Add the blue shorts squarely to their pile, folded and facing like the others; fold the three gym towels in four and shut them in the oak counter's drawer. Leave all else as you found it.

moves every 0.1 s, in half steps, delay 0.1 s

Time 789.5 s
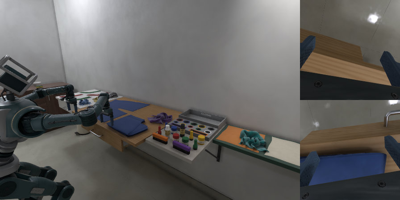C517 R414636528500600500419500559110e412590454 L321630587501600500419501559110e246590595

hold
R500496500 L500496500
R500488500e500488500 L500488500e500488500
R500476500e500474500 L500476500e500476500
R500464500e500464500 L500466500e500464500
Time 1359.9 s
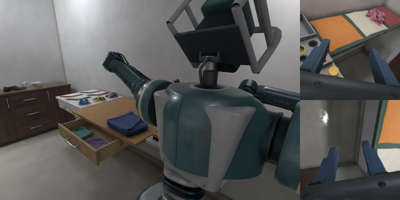C517 R602589416515593535536462585041e651551349 L566574471593534511512500401066e455514445

B506498497
B514496492
B525493487
B535490482
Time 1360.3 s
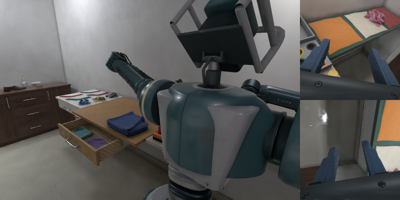C517 R607589416515593535537462585041e654551349 L571574472593534510510500401066e459514447

B544487477
B550485473
B556483470
B561481468
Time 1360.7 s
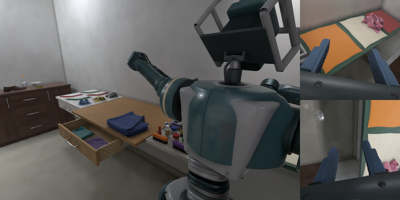C517 R631589420518593533543462582041e670551349 L599574478594534503503500400066e483514459

B563480467
B564480466
B564480465
B563481466
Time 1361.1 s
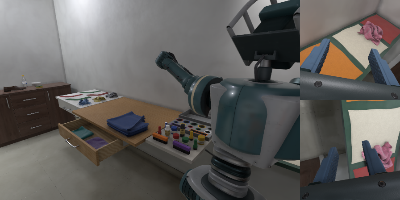C517 R664589421521593531551462577041e696551347 L639574482594534493493500400066e520514476

B559482469
B554484472
B548485474
B541488478
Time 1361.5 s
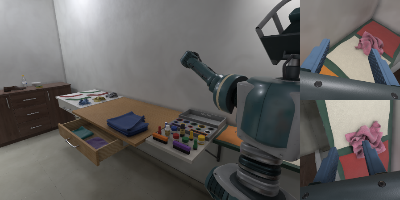C517 R694589420524593529558462572041e720551343 L675574483593535485484500401066e557514488

B532490483
R496498499500500500500 B523493488
R496498499 B513496493
hold
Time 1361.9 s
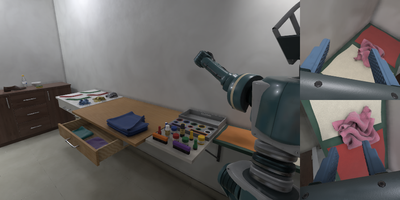C517 R710590418525593528562463569041e733551340 L694575482592535480479500402066e579514493

hold
hold
hold
hold
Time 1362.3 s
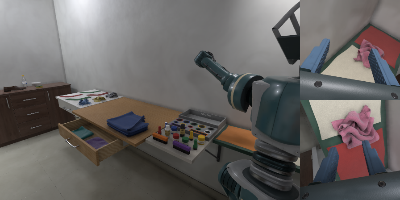C517 R710589418525593528562462569041e734551339 L693574482592534480479500402066e580514493

R500522500
R498542500
R498552498
R500552498
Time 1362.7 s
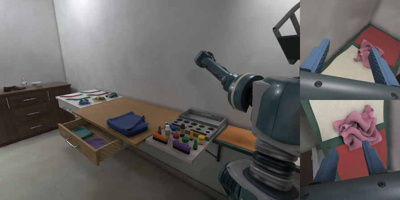C517 R710595418525593528562463569041e734553339 L694574482592534480479500402066e580514493

R500552498
R498550498
R498550498
R500550500500500500503
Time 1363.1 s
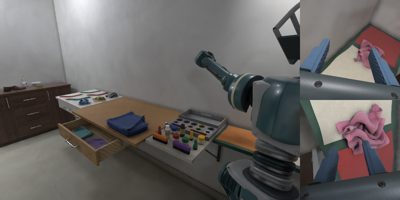C517 R710606417525593528562463569041e734559338 L694574482592534480479500402066e580514493

R500550500
R498552500
R498552498
R500550498
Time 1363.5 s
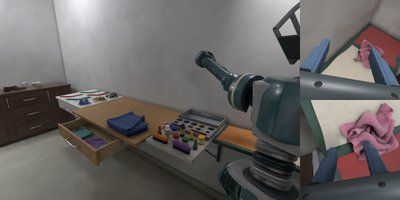C517 R709616417525593528562463569044e733565337 L694574482592534480479500402066e580514493

R500550498
R498546500
R498530500
R498510500500498500500
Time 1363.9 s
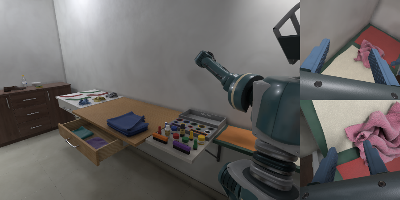C517 R709628417525593528562463569044e732571336 L694574482592535480479500402066e580514493

hold
hold
R506510503498500502497
R512522504495500505493
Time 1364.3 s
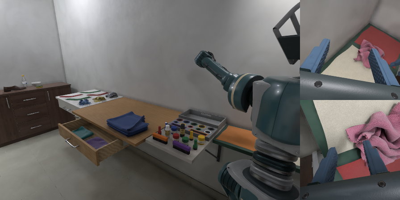C517 R709628417525593528561463570044e732572336 L694574482592534480479500402066e580514493

R511526506493500507500
R509524505493500507497
R507524505493500505500
R508524503493500505496
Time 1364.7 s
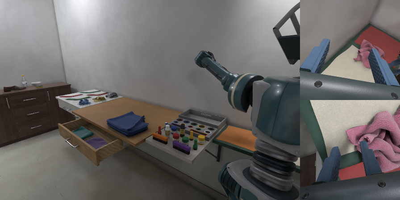C517 R711633418521595524563468571034e731573337 L694574482592535480479500402066e580514493

R507522505493500505500
R507520505493500507500
R507518505493500507500
R505518505493502505500
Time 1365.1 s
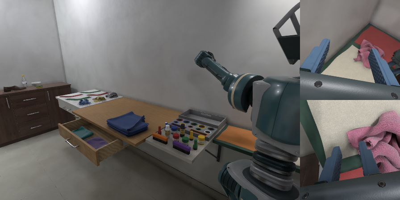C517 R713639419516597518564476573030e730575340 L694574482592534480479500402066e580514493

R503518507493500505500
R503518507493500507496
R505516505495500507500
R505514505495500505500
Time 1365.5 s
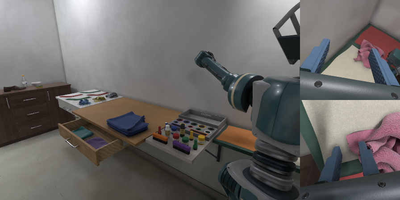C517 R714643420511599513565483574026e729576342 L694574482592534480479500402066e580514493

R505514505495500503500
R505514505495500503500
R505512507495500503500
R505510507
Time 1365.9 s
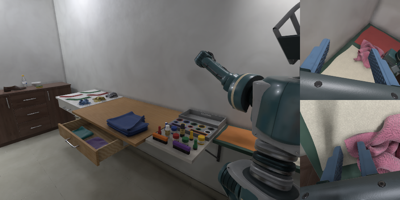C517 R715646421508599509566488574026e728577345 L694574482592534480479500402066e580514493

R503506505498500502500
hold
hold
hold
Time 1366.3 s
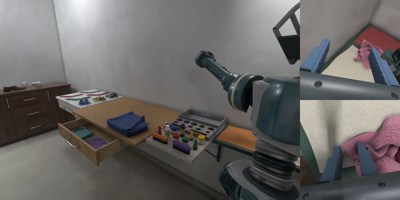C517 R716647422507599508566490575026e728578346 L694574482592534480479500402066e580514493

hold
R500502500
R500504500
R500504500
R500504500
R500504500
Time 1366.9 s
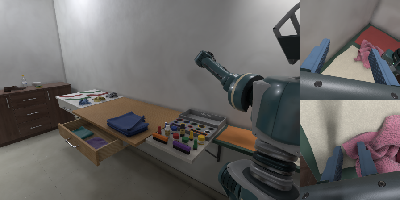C517 R716647422507599508566490574026e728578346 L694574482592534480479500402066e580514493

R500504500
R500506500
hold
R500504500
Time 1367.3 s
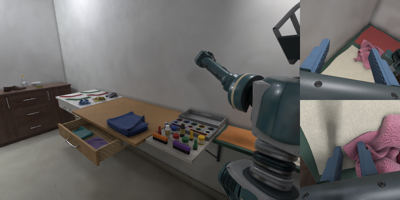C517 R716648422507599508566490574026e727578346 L694574482592534480479500402066e580514493

R500500500
hold
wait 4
R500500502500500500497
R502498502500500500494
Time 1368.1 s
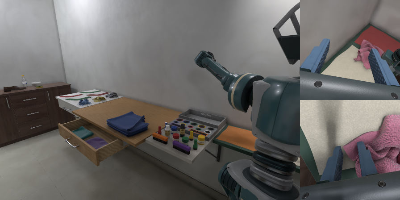C517 R716648422507599508566489574026e727578346 L694574482592534480479500402066e580514493

R502498502
R502500502502500498497
R503500505
R502502502502500498497
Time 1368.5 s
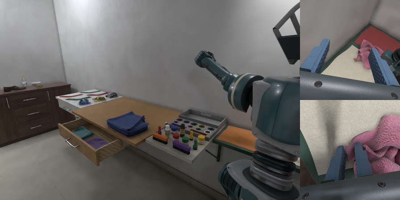C517 R716648423508599509566488574017e727578346 L694574482592534480479500402066e580514493

R502500502
R502500502502500498497
hold
R502502502502500498497
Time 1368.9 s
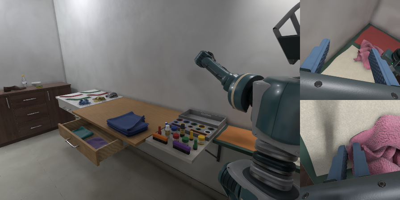C517 R717648423509599510566486574012e727578346 L694574482592534480479500402066e580514493

hold
R502500500502500498497
R502500502
R502500502502500498500
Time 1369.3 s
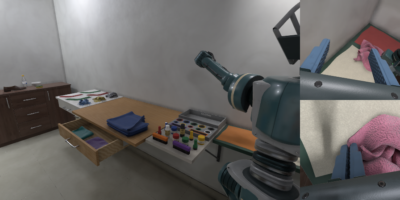C517 R717648424510599512566485574003e728578346 L694574482592534480479500402066e580514493

R502500502503500496500
hold
hold
hold
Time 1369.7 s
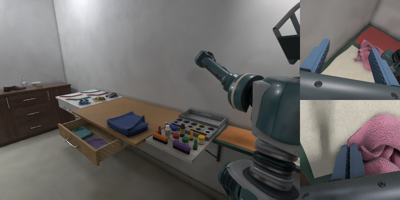C517 R717648424512599513565483574003e728578346 L694574482592534480479500402066e580514493

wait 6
R506488503502500498500
R509474505505500497500
R511466506505500497500
R511464506505500497500
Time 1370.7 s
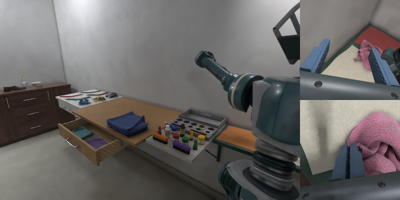C517 R718644425513598515565480573003e728577345 L694574482592534480479500402066e580514493

R511462506
R513462506503500496500
R515460506505500497500
R515458506505500497500
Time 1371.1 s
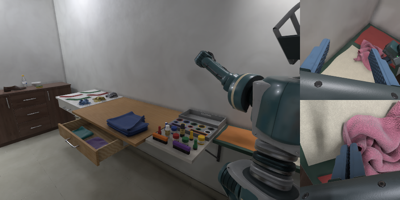C517 R721636426515597517564477573003e730573345 L694574482592534480479500402066e580514493

R517456507505500497500
R517454509505500495500
R521450509505500495500
R523448509505500495500
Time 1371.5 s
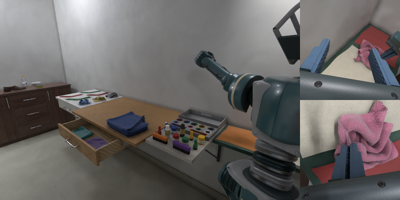C517 R724628427518596520564473572003e731568343 L694574482592534480479500402066e580514493

R525444510507500495500
R525444510507500495500
R523442509505500495500
R519440507505500495500
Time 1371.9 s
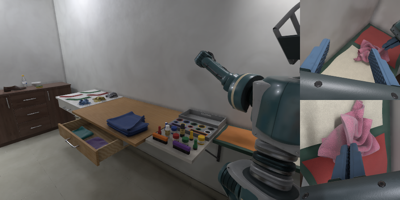C517 R730614430522594525563467571003e733563343 L694574482592534480479500402066e580514493

R513442506505500495500
R510442503507500495500
R506442503507498495500
R504440503507500495500
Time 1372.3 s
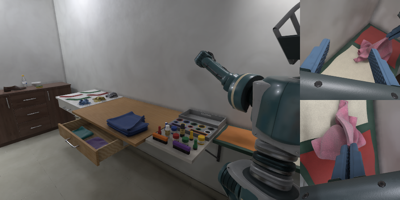C517 R733601431525592529561462569003e734556342 L694574482592534480479500402066e580514493

R502440502507500493500
R502438502507500493500
R502438500507500493500
R502438502507500495500
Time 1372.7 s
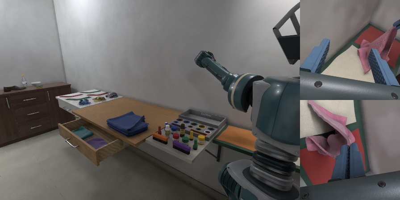C517 R733590431529590533559456568003e734550341 L694574482592534480479500402066e580514493

R500436502507500495500
R500436502507500493500
R500436500507500493500
R502436500507500493500
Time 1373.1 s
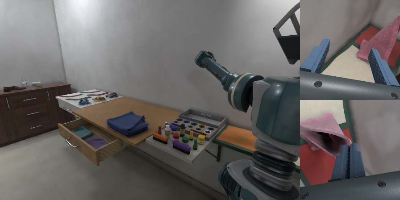C517 R733574431533586538557449565003e734544340 L694574482592534480479500402066e580514493

R502436500507500493500
R502436502507500495500
R502438502507500495500
R500438502507500493500
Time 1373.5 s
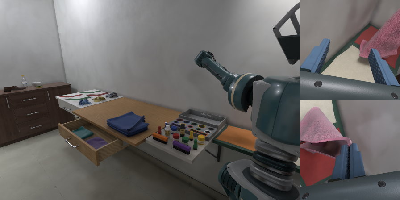C517 R734561432537583543555444562003e733538339 L694574482592534480479500402066e580514493

R498438500507500493500
R496438499507500495500
R494440499507500495500
R492438499507500495500
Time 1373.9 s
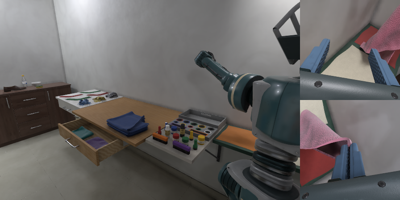C517 R733547432540579547552438559003e732531339 L694574482592534480479500402066e580514493

R490438497505500495500
R487440494505500495500
R483440493507500493500
R481440493507500493500
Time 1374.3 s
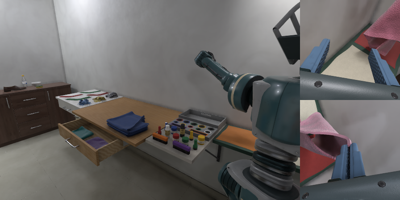C517 R731534431544575550549434556003e730525339 L694574482592534480479500402066e580514493

R479440495507500495500
R479440495507500495500
R477440493505500495500
R475440490505500495500
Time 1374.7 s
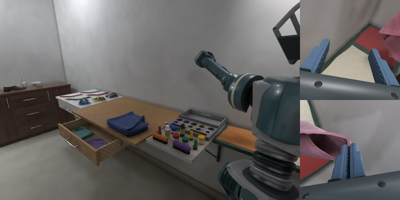C517 R726521429547570553546429553003e728518339 L694574482592534480479500402066e580514493

R473440490507500495500
R473440490507500495500
R471440492507500495500
R473444492507500495500
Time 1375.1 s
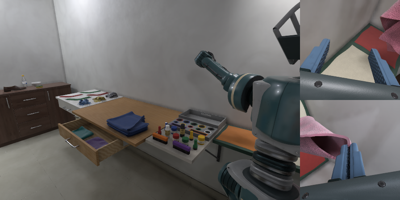C517 R720508427549566557544425550003e724511340 L694574482592534480479500402066e580514493

R483466493
R494488497500500498500
hold
hold
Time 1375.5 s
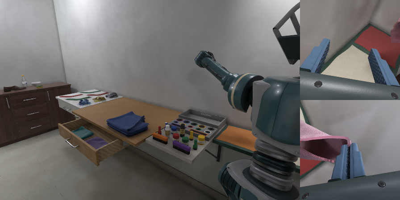C517 R717502426551564558542423548003e721507340 L694574482592534480479500402066e580514493

hold
hold
hold
hold
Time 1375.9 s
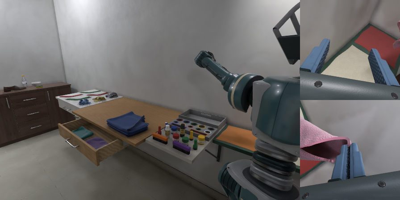C517 R717502426551564558542423548003e721507340 L694574482592534480479500402066e580514493

hold
hold
hold
hold
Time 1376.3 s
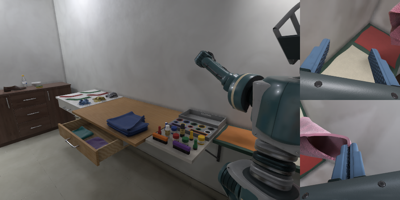C517 R717502426551564558542423548003e721507340 L694574482592534480479500402066e580514493

hold
hold
hold
hold
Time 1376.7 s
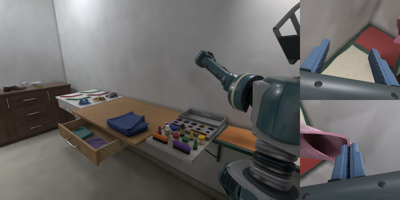C517 R717502426551564558542423548003e721507340 L694574482592534480479500402066e580514493

hold
hold
hold
hold
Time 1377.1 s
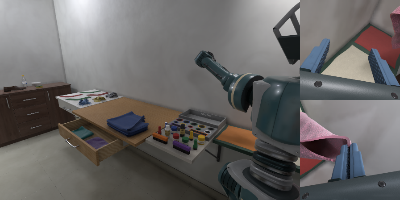C517 R717502426551564558542423548003e721507340 L694574482592534480479500402066e580514493

hold
hold
hold
hold
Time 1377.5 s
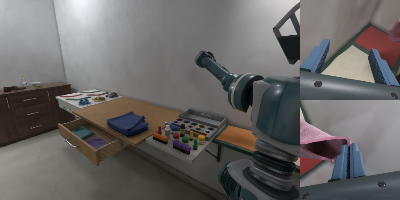C517 R717502426551564558542423548003e721507340 L694574482592534480479500402066e580514493

hold
hold
hold
hold
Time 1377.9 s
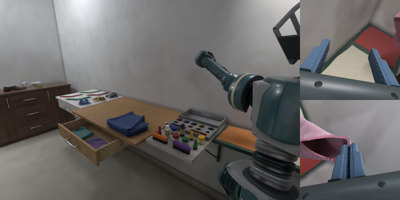C517 R717502426551564558542423548003e721507340 L694574482592534480479500402066e580514493

hold
hold
hold
hold
